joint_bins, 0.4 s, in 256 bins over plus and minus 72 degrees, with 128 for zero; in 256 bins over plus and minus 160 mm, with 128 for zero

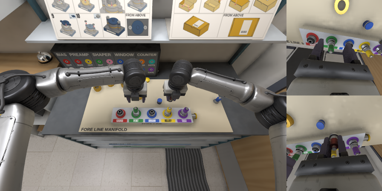R joints 82 35 -86 102 84 -91 66, 520 -140 114, 0 0 -100, 0 -100 0, 21. L joints 91 22 -95 100 91 -86 78, 498 33 138, 0 0 -100, 0 -100 0, 57. Torso joints 291. Base. Head 0 59. Camera 228 0 605, 52 0 -85, 0 -100 0

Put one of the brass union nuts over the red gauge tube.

131 109 130 126 130 123 145 1 126 144 128 119 127 129 104 154 128 128 128 128 128 128
